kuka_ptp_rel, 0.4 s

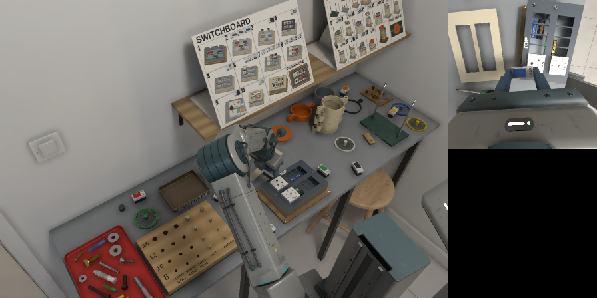R joints 83 51 -44 97 33 34 22, -218 -516 129, -30 -8 -95, -34 94 3, 46. Torso joints 551. Base. Camera 322 181 1182, -31 -60 -74, -89 45 0

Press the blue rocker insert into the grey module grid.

PTP_REL {A1 7.24, A2 4.44, A3 -0.32, A4 -4.09, A5 2.53, A6 -1.21, A7 1.92}
GRIP(35.9)
